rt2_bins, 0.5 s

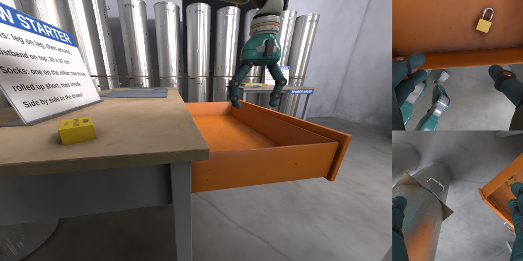R 495 -209 1117, 0 0 -100, 0 100 0, 126, tips 0 -75 146, 12 74 147, -12 74 147. L 568 142 856, 1 -1 -100, 60 -80 1, 79, tips 0 49 146, 12 -48 147, -12 -48 147. Base. Head 34 20. Camera 168 53 913, 78 53 -34, 57 -82 0

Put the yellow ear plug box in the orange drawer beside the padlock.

0 128 128 128 128 128 128 0 128 128 128 128 128 128 128 128 128 85 150 157 127 128 164 94 128 128 128 128 128 128 128 128 128 128 128 128 128 128
